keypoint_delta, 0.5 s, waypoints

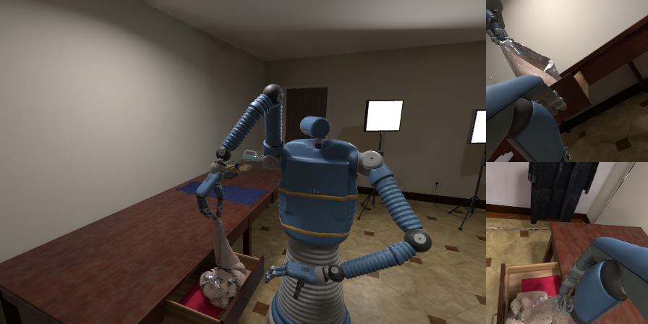R -143 532 1153, 25 97 0, -85 22 -48, 0, tips 29 66 195, 37 91 199, 7 91 199, -22 87 193. L 212 979 1173, -52 84 16, 80 55 -24, 154, tips 26 18 196, 37 -167 199, 7 -168 199, -22 -169 194. Camera 1638, 0 22 98, 100 1 0

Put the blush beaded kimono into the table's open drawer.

R481675405450510504454503497t501516494i499486495m500493497 L500500500500500500500500500t500500500i500500500m500500500r500500500
